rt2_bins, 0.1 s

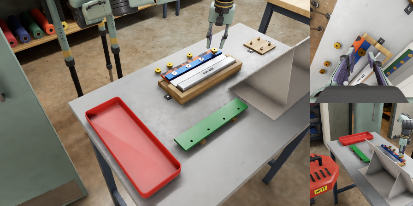R 720 380 95, -1 0 -100, 70 72 -1, 36. Base. Camera 1336 -186 603, -62 30 -73, 45 89 -1

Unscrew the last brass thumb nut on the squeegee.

0 128 128 124 127 128 85 179 128 128 128
